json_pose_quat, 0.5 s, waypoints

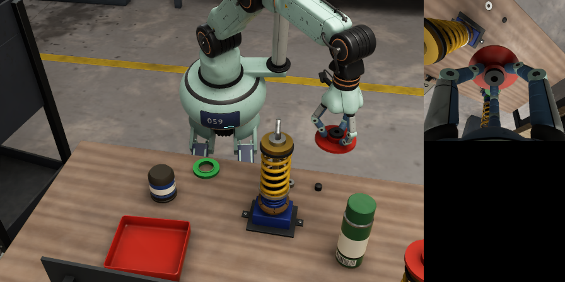R 475 332 323, -1 -1 -100, 7 100 -1, 41, tips 0 -28 146, 25 14 146, -25 14 146. Base. Camera 1410 129 1097, -75 -9 -65, -8 100 -4
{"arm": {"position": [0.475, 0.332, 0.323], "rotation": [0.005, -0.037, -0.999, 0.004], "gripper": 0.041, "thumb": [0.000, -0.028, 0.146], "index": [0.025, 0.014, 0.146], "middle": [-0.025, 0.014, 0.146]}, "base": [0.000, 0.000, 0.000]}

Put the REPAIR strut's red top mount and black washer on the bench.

{"arm": {"position": [0.471, 0.371, 0.136], "rotation": [0.002, 0.041, -0.999, 0.002], "gripper": 0.027, "thumb": [0.000, -0.017, 0.141], "index": [0.008, 0.006, 0.139], "middle": [-0.010, 0.006, 0.139]}}
